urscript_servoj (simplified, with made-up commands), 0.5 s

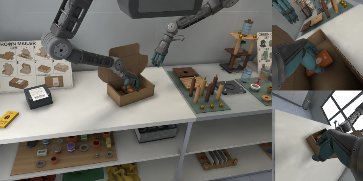R joints 45 63 -102 120 82 -39 -85, 206 -162 164, 11 7 -99, -60 80 -1, 41, tips 15 19 124, 21 75 126, 4 75 126, -12 76 122. L joints -3 39 -69 102 22 -27 -18, 157 40 39, 1 -1 -100, -20 98 -1, 53, tips 16 -9 125, 21 -78 125, 4 -77 125, -13 -73 121. Torso joints 611. Base. Camera -872 456 762, 77 -33 -55, -37 -93 5
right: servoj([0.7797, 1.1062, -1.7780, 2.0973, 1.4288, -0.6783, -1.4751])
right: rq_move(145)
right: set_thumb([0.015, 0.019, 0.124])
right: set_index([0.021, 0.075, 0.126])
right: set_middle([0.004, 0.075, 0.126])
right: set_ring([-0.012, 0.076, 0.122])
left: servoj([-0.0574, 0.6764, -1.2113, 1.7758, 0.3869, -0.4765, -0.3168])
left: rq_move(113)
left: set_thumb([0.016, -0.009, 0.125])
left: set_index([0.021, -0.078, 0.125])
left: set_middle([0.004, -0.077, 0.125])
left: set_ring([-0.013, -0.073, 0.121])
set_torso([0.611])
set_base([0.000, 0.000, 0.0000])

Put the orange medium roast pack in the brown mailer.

right: servoj([0.7802, 1.1066, -1.7778, 2.0984, 1.4286, -0.6788, -1.4742])
right: rq_move(144)
right: set_thumb([0.015, 0.018, 0.124])
right: set_ring([-0.013, 0.076, 0.122])
left: servoj([-0.0532, 0.6714, -1.2139, 1.7619, 0.3918, -0.4872, -0.3165])
left: rq_move(52)
left: set_thumb([0.016, -0.001, 0.125])
left: set_index([0.021, -0.093, 0.125])
left: set_middle([0.004, -0.092, 0.125])
left: set_ring([-0.012, -0.095, 0.122])
set_base([0.000, 0.000, 0.0001])
